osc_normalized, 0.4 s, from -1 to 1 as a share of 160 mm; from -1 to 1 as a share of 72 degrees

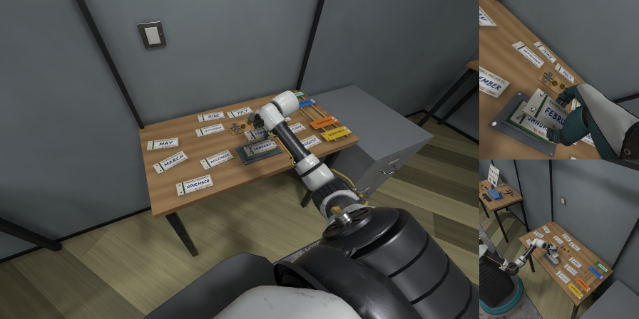R 517 -476 117, -1 -6 -100, 98 -19 1, 52, tips 15 12 125, 24 79 125, 6 79 126, -10 43 56, -22 42 51. Base. Head -34 49. Camera 69 -49 662, 52 -37 -77, -56 -83 1

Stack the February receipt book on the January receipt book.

[0.003, 0.006, -0.267, -0.011, 0.002, 0.007, 0.24, 0.000, 0.000, 0.000, 0.000, 0.000, 0.000, 0.000, 0.000, 0.000, 0.000, 0.000, 0.000, 0.000, 0.000, 0.000, 0.000, 0.000, 0.000, 0.000, 0.000]
